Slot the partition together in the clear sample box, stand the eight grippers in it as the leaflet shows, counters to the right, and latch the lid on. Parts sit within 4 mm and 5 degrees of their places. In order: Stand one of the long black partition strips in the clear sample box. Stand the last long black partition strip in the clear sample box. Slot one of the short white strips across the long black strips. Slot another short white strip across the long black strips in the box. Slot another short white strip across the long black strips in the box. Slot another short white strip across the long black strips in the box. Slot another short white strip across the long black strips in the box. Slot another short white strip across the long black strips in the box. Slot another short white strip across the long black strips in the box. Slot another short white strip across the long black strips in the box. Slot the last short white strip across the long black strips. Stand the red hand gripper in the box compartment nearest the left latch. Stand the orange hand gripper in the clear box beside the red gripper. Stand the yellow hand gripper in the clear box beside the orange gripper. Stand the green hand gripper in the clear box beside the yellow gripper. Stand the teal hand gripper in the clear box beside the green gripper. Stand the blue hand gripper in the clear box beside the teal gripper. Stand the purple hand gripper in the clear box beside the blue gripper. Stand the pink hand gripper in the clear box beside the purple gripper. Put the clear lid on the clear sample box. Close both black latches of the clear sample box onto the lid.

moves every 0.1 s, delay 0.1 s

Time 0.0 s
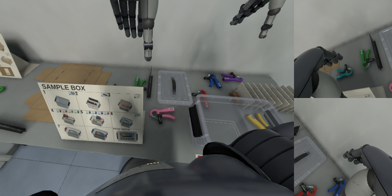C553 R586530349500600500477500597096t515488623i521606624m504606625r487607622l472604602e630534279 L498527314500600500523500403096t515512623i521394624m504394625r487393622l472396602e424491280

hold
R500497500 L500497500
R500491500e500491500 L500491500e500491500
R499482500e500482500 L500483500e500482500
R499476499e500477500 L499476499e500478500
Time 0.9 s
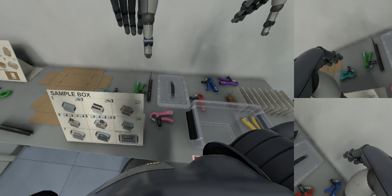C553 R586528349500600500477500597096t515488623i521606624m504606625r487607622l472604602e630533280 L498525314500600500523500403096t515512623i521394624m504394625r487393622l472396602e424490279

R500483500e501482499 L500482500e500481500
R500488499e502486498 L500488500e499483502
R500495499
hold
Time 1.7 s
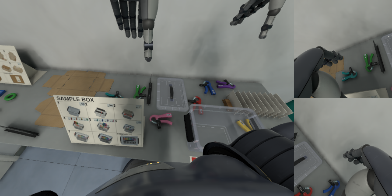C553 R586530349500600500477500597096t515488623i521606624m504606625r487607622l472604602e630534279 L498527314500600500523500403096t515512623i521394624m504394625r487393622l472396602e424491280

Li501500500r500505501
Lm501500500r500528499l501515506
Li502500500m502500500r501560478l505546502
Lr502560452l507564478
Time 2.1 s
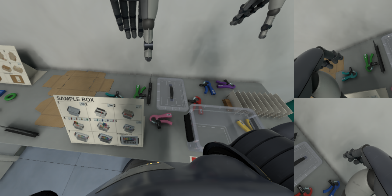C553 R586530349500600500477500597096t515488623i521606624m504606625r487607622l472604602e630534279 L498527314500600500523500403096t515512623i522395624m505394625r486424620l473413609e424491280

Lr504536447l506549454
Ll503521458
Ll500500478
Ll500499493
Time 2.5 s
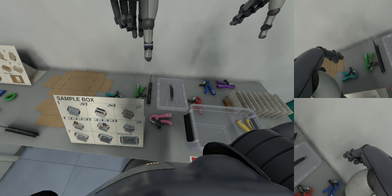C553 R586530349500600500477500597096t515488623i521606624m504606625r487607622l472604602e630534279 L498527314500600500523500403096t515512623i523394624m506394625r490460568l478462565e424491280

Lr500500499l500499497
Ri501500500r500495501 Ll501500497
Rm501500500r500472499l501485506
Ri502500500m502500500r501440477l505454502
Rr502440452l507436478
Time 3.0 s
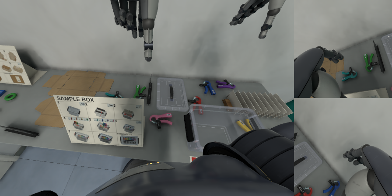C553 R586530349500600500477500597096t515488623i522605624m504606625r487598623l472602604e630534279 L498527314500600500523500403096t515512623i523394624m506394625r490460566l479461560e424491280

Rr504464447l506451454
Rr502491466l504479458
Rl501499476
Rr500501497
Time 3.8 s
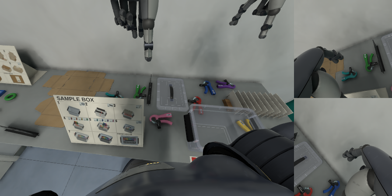C553 R586530349500600500477500597096t515488623i523606624m506606625r490540566l478539560e630534279 L498527314500600499523499403096t515512623i523394624m506394625r490460566l479461560e424491280

L505508497492500492500e493506504
L507510496490500489500e492507504
L509511495487499486500e490511506
L511511493484498483500e489515508
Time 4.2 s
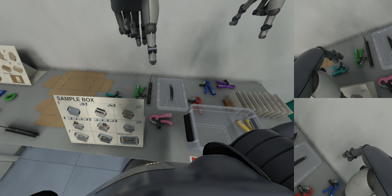C553 R586530349500600500477500597096t515488623i523606624m506606625r490540566l479539559e630534279 L501531312515598486522483404096t515512623i523394624m506394625r490460566l479461560e420495283

L513509493482497481500e487517509
L514506492480496479500e486519510
L515502491477495476500e484522510
L516498492474493474500e482525509
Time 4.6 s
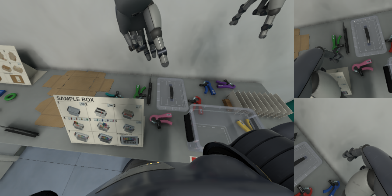C553 R586530349500600500477500597096t515488623i523606624m506606625r490540566l479539559e630534279 L508534308539585465518455413096t515512623i523394624m506394625r490460566l479461560e416501286

L515492495472491472500e481529509
L513485500469488470500e480531508
L510479506466486469500e479533506
L505474515463484469500e480535505
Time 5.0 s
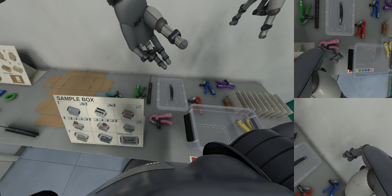C553 R586530349500600500477500597096t515488623i523606624m506606625r490540566l479539559e630534279 L516527305577533445498415447096t515512623i523394624m506394625r490460566l479461560e406516290

L498471526460482468500e479538503
L489470538457480468500e478540500
L478474551453478468500e479542498
L466483564450477468500e478544494
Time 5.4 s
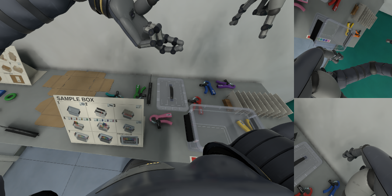C553 R586530349500600500477500597096t515488623i523606624m506606625r490540566l479539559e630534279 L515512320589463472462408499096t515512623i523394624m506394625r490460566l479461560e397533290

L455497574448476469500e480542491
L444515581446476470500e480544488
L434536584444475470500e481543485
L427556580442475470500e482542481
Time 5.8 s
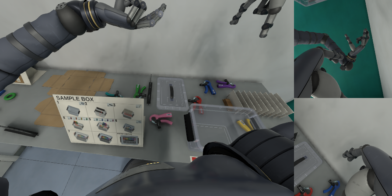C553 R586530349500600500477500597096t515488623i523606624m506606625r490540566l479539559e630534280 L497510351565433536424445535096t515512623i523394624m506394625r490460566l479461560e391546287

L431568567443479471500e487537483
L451558548448486471500e494523490
L478539532453494471500
L498524522457499470500
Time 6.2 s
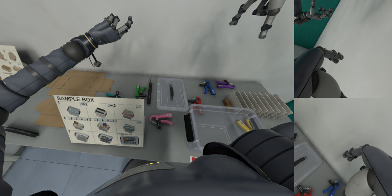C553 R586530349500600500477500597096t515488623i523606624m506606625r490540566l479539559e631534279 L468537382523473594405514527096t515512623i523394624m506394625r490460566l479461559e386561281

L507518516459501470500
L510519511460502470500
L513519507461503471500
L516520503461504471500e510499509
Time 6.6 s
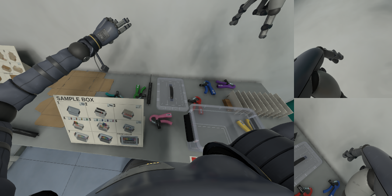C553 R586530349500600500477500597096t515488623i523606624m506606625r490540566l479539559e630534279 L468549390523526594423564502096t515512623i523394624m506394625r490460566l479461559e389561284

L519519499461504473500e510502508
L521524497459504476500e511501509
L512535499462501489500e511499509
L497546502470499507500e510495509
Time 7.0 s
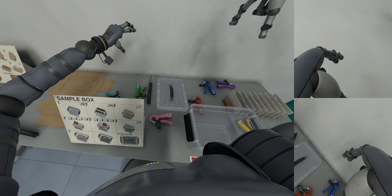C553 R586530349500600500477500597096t515488623i523606624m506606625r490540566l479539559e630534280 L478562389547565560453576455096t515512623i523394624m506394625r490460566l479461559e394561289

L485549503478500518500e509494508
L480546500483501522500e508497506
L478541496484502521500
L478537492484502519500
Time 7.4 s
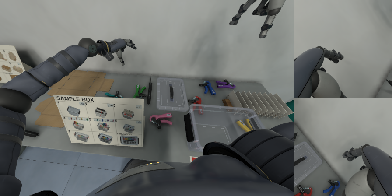C553 R586530349500600500477500597096t515488623i523606624m506606625r490540566l479539559e630534279 L472581389530588537440548436096t515512623i523394624m506394625r490460566l479461559e397559292

L477532490484503518500
L478526488485503516500e507497505
L480522487486503514500e507498505
L481519487487503512500e506498504
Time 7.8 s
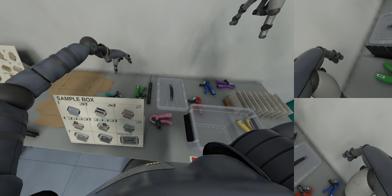C553 R586530349500600500477500597096t515488623i523606624m506606625r490540566l479539559e630534279 L461598383504599511428511432096t515512623i523394624m506394625r490460566l479461559e401557294

L483514487488503510500e505497503
L485511487489503509500e505498503
L486508489491503508500
L488506490492502506500
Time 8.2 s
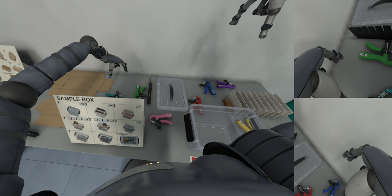C553 R586530349500600500477500597096t515488623i523606624m506606625r490540566l479539559e630534279 L454603377490599496425490435096t515512623i523394624m506394625r490460566l479461559e402557295

L491504492493502505500
L494503494495502504500
L496502495497501503500
hold
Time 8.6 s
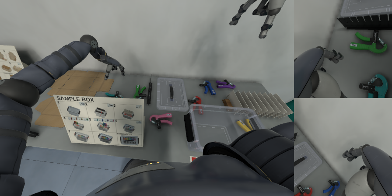C553 R586530349500600500477500597096t515488623i523606624m506606625r490540566l479539559e630534279 L449606374482597486424478439096t515512623i523394624m506394625r490460566l479461559e404555296

L499500499
hold
hold
R494506502500498500500t500505501i501492501m500495500 Lt500495501i501508501m500505500
R487515505499495499500t500512501i501485501m500488500 Lt500488501i501515501m500512500
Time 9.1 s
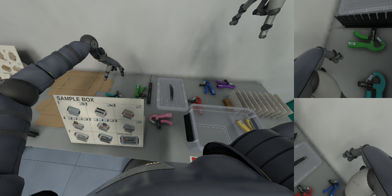C553 R586530349500600500477500597096t515488623i523606624m506606625r490540566l479539559e630534279 L448606373481597485424476439096t515512623i523394624m506394625r490460566l479461559e404555296

R478525508499492498500i500486501m500488500 Li500514501m500512500
R470532511499489498500t500513500i500489500m500488500 Lt500487500i500511500m500512500
R466537513498486498500t500513500i500489500m500488500 Lt500487500i500512500m500512500
R465539513498485498500t500514500i500489500m500488500 Lt500486500i500511500m500512500
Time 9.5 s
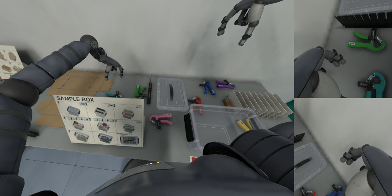C553 R577540352502600499466502594076t515500624i524590626m506594625r490540566l479539559e630535281 L448606373481597485424476439076t515500624i524410626m506407625r490460566l479461559e404555296

R464540512498484498500t500514500i500489500m501488500 Lt500486500i500511500m500512500
R464540512498483497500t500512500i500488500m501488500 Lt500488500i500512500m500512500
R464540513498483497500t500510500i500488500m500488500e488490519 Lt500490500i500512500m500512500
R464539513498483498500t500509500i500487500m500488500e485489522 Lt500491500i500513500m501512500
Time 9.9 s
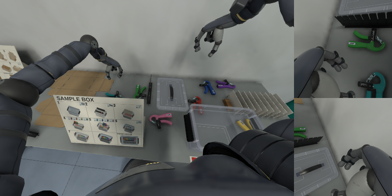C553 R562557358508600496444508583046t515517624i524576626m507579625r490540566l479539559e626533288 L448606373481597485424476439045t515483624i524424626m506422625r490460566l479461559e404555296

R464539513498483498500t500509500m500488500e483493525 Lt500491500i500506500m501512500
R464540513498482497500t500509500i500494500m500495500e479495529 Lt500491500i500506500m500505500
R464540513498482498500t500505500i500496500m500494500e476496530 Lt500495500i500504500m500506500
R464539513498483498500t500504500 Lt500496500
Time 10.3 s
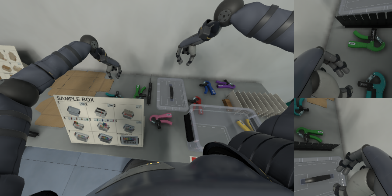C553 R545577364514599495423514562020t515529624i524563626m506565626r490540566l479539559e616529302 L448606373481597485424476439021t515471624i524436626m506435625r490460566l479461559e404555296

R464539512498483498500t500500499m500499500 Lt500500499m500501500
R464540512498484498500t501510497i499495498m500495498r500500499l500500499 Lt501490497i499506498m500505498r500500498l500500499
R464540513498484498500t500502500i500500499m500499500r501500500l500501500 Lt500498500i500500499m500501500r500500499l501500500
R464539513498485498500t500507499i499497499m500495499r500500499l500500499e462513530 Lt500493499i499503499m500505499l500500499
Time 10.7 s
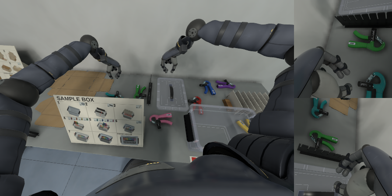C553 R531592369518598495412519543015t515532623i524560625m506562625r490540566l479539559e605531313 L448606373481597485424476439014t515468624i524440625m506438625r490460566l479461559e404555296

R464539513499486498500t501513496i499494498m499493497r500500497l500501498e461516527 Lt501487496i499506498m499507497r500500498l500500498
R465539512499487498500t500498501i500502501m500501500r499500500l500500501e460519524 Lt499502501i500498501m500499500r500500501l500500501
R467537511499488499500r500500501l500500501e460521521 Ll500500501
R470534511499490499500t499490503e463521516 Lt499510503
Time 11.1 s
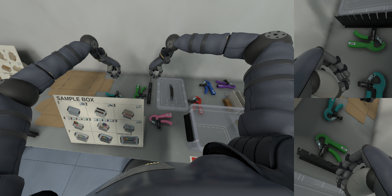C553 R516609375523597496405523522000t516542621i523555624m506556623r490540564l479540558e588538326 L448606373481597485424476439000t516458621i523445624m506445623r490460564l479461558e404555296

R477525508499493500500
R485516505500496500500
R494507502501498500500
hold
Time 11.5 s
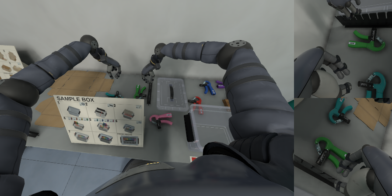C553 R505621378524597497404524511013t515533624i523561626m506561625r490540566l478539559e575546331 L449606373481597485424476439013t515467624i523439625m506439625r490460566l479461559e404555296

hold
R500500500
Rt500492500i498493500m498491499
Rt500489500i497484494m498485493
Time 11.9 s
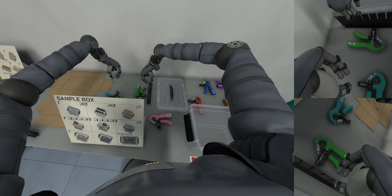C553 R505622379524597498403524510014t515532624i523561626m506561625r490540566l478539559e574546331 L448606373481597485424476439013t515468624i523439625m506439625r490460566l479461559e404555296

Rt500490500
Ri499492496
Ri500498498
hold
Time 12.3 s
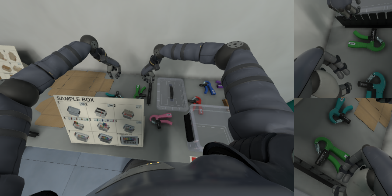C553 R505622379524597498403524510010t515522624i521546620m504546618r490540566l478539559e574546331 L448606373481597485424476439013t515468624i523439625m506439625r490460566l479461559e404555296

hold
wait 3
R499506501t500499500
R497512501
R496517501
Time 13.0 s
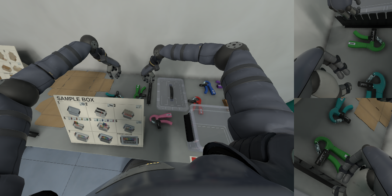C553 R504624379524597498404524510010t515521624i521545619m504546618r490540566l478539559e573548331 L448606373481597485424476439013t515468624i523439625m506439625r490460566l479461559e404555296

R497519500
R499520500
R500518500500499500500
R502514500e496505501
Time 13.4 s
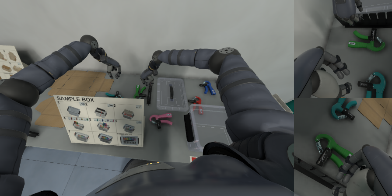C553 R504633379524597498403524510010t515521624i521545619m504546618r490540566l478539559e571553332 L448606373481597485424476439013t515468624i523439625m506439625r490460566l479461559e404555296

R503510499500500500500
R502504499
R502502499
hold
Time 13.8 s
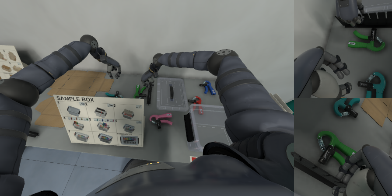C553 R505635379524597498403524510010t515521624i521546619m504546618r490540566l478539559e571553332 L448606373481597485424476439013t515468624i523439625m506439625r490460566l479461559e404555296

hold
Rt499507500
Rt497503501
Rt498503501
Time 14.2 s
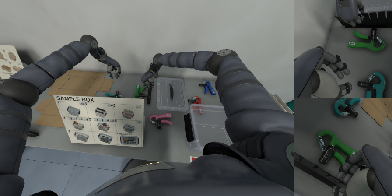C553 R505635379524597497403524510008t515523624i521546619m504546618r490540566l478539559e571553332 L448606373481597485424476439013t515468624i523439625m506439625r490460566l479461559e404555296

Rt499504501
Rt501506500
Rt501508500
Rt501509499
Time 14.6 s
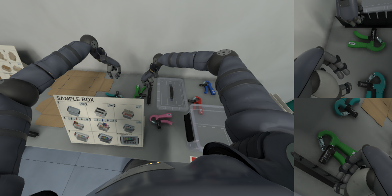C553 R505635379524597497403524510002t514529625i521546619m504546618r490540566l478539559e571553332 L448606373481597485424476439013t515468624i523439625m506439625r490460566l479461559e404555296

Rt501509499
Rt501509499i499498500
Ri499497499
Rt501509498i499497499
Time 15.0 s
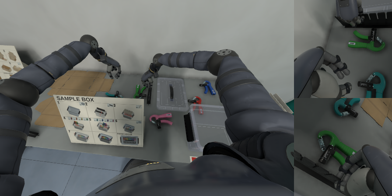C553 R505635379524597498403524510000t514533626i520547620m504547619r490540566l478539559e571553332 L448606373481597485424476439013t515468624i523439625m506439625r490460566l479461559e404555296

Rt502512498i500496499
R500499500t502515496m501498498 L500499500
R500492500t503517495i500495498m501497498 L503492501499501500500
R500483500500499500500 L507483502
R502472500500496500500 L511471503500502500500
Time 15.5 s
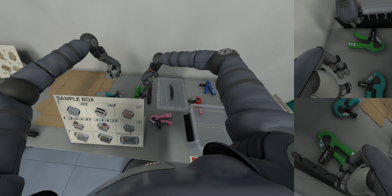C553 R505633379524597497403524509000t514535626i520547621m505548619r490540566l478539559e572553332 L450603373481597485424476440013t515468624i523439625m506439625r490460566l479461559e404555297

R505463499500492499500t501507498i501498499m499497499 L515461504
R507455499501488499500t501510497m499495498e507479498 L517458505500502500500
R509451499501485499500t502511496e506478498 L516460505500503501500
R509449498500483499500t502513496m500494497e505479497 L511470503
